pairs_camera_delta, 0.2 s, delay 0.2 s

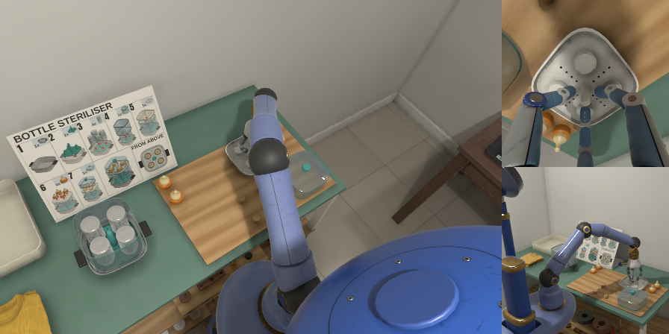R 6 -68 1325, -15 54 83, -79 -57 23, 34, tips 0 -25 147, 21 12 146, -22 12 147. Base. Camera 1111, 14 -55 -82

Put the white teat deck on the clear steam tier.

position x=+0 y=+1 z=+2 grip=-3 thumb thumb_x=+0 thumb_y=+3 thumb_z=+0 index index_x=-1 index_y=-1 index_z=+0 middle middle_x=+2 middle_y=-1 middle_z=+0 | base forward=+0 left=+0 turn_left=+0.0
